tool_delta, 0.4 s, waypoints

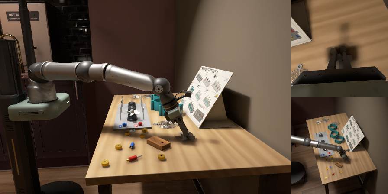R 166 346 809, 47 88 -6, -13 0 -99, 19. Camera 374, 0 23 97, 100 2 0

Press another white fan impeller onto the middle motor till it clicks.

R522486432502500495481
